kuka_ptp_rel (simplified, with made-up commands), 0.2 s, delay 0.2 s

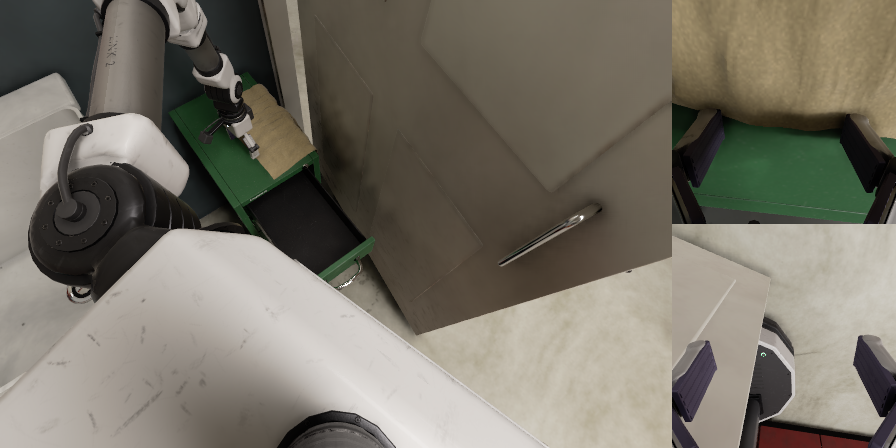R joints 114 0 94 0 -19 0, 563 -248 763, 0 0 -100, 0 -100 0, 96. L joints 96 48 81 -27 -16 -30, 401 587 625, -5 1 -100, -14 -99 -1, 86. Torso joints 634. Camera 102 36 1421, 30 23 -93, 60 -80 0

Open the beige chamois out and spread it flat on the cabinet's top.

L: PTP_REL {A1 1.42, A2 3.92, A3 2.47, A4 -9.84, A5 1.02, A6 5.28}
L: GRIP(85.4)
